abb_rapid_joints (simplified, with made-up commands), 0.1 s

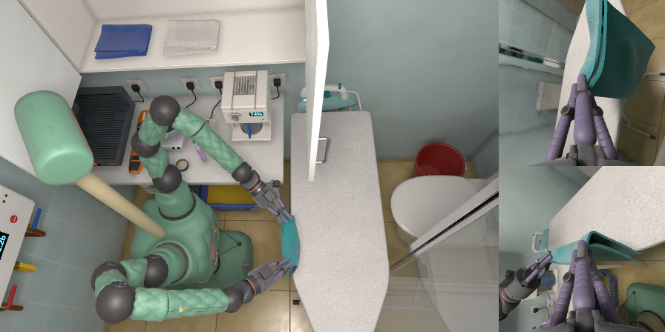R joints 10 -20 44 113 -83 -30 65, 511 -133 1053, 71 56 -43, 39 -82 -42, 9. L joints -6 -10 37 118 -54 -23 -13, 510 30 1048, 67 -59 -45, -74 -51 -44, 10. Torso joints 170. Camera 543 -349 2297, -13 43 -89, 99 5 -12
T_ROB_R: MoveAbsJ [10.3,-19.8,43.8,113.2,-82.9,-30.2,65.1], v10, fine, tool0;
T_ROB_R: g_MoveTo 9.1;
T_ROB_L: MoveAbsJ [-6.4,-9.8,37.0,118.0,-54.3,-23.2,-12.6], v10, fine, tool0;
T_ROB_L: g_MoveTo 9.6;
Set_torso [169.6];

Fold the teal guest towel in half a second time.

T_ROB_R: MoveAbsJ [9.4,-11.3,44.1,104.8,-81.1,-29.3,64.5], v400, fine, tool0;
T_ROB_R: g_MoveTo 0.6;
T_ROB_L: MoveAbsJ [-4.8,-1.3,35.7,110.5,-56.7,-23.6,-11.1], v400, fine, tool0;
T_ROB_L: g_MoveTo 0.0;
